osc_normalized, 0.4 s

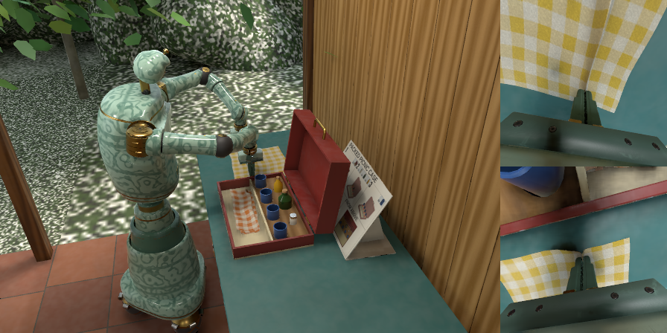R 495 42 24, 1 0 -100, -99 -14 -1, 2. L 461 288 24, 1 1 -100, -99 -14 -1, 2. Base. Camera 465 -1765 1155, 1 86 -52, 100 -5 -6

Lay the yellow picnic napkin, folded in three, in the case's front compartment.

[-0.001, -0.002, 0.063, 0.000, 0.000, 0.000, 0.98, -0.006, 0.001, 0.061, 0.000, 0.000, 0.000, 0.98, 0.000, 0.000, 0.000]
